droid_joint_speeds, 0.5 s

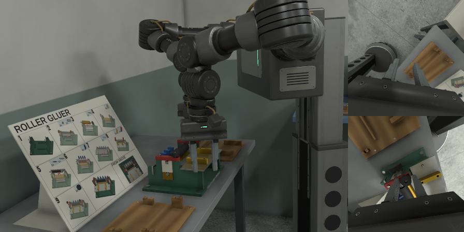R joints 98 5 -114 133 -68 -10 168, 329 -87 135, 0 0 -100, -73 69 0, 34. L joints 111 63 -119 128 -76 1 58, 390 401 187, 0 0 -100, 100 -9 0, 38. Torso joints 789. Base. Camera 570 1337 527, -12 -97 -21, -99 13 -7

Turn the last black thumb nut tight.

[0.00, -0.01, 0.01, 0.00, -0.02, 0.02, -1.93, 0.69, 0.00, 0.00, 0.00, 0.00, 0.00, 0.00, 0.00, 0.65, 0.000, 0.000, 0.000, 0.000]
